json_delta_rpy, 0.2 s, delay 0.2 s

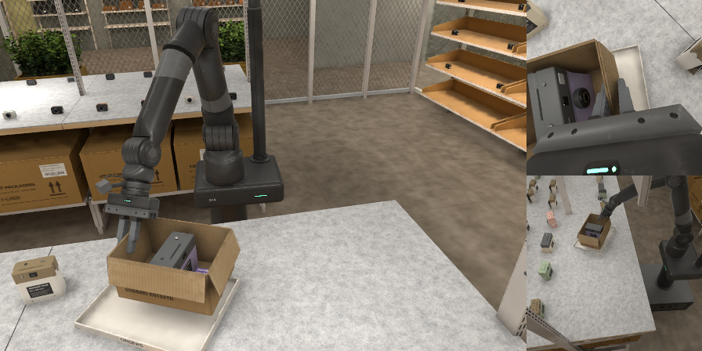R 626 -230 152, 55 -22 -81, -36 -93 1, 16. Camera 1343 28 718, -87 8 -49, 11 99 -3

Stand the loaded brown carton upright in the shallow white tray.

{"arm": {"position": {"x": -0.5, "y": -6.8, "z": -10.4}, "rotation": {"roll": 0.0, "pitch": 0.0, "yaw": -0.7}, "grip": 0.10}}
